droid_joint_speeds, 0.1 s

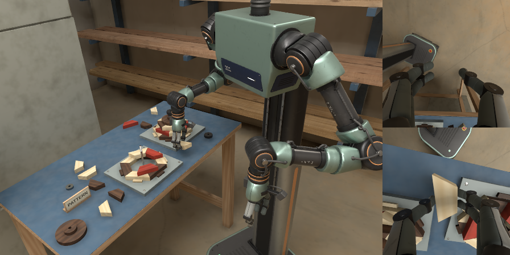R joints -34 24 124 20 -88 -25, 240 -306 88, 0 0 -100, 78 63 0, 36, tips 0 -26 145, 12 26 147, -12 26 147. L joints -23 35 133 33 -103 -132, 291 313 181, 0 0 -100, 91 41 0, 48, tips 0 33 146, 12 -32 147, -12 -32 147. Torso joints 931. Base. Camera 747 811 883, -39 -77 -50, -87 48 -6

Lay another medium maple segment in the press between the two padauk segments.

[0.56, -0.29, -0.18, -0.13, -0.42, 1.66, 0.84, 0.000, 0.000, 0.000, 0.000, 0.000, 0.000, 0.000, 0.000, 0.000, 0.00, -0.01, 0.00, -0.01, -0.01, 0.00, 0.62, 0.000, 0.000, 0.000, 0.000, 0.000, 0.000, 0.000, 0.000, 0.000, 0.000, 0.000, 0.000, 0.00]
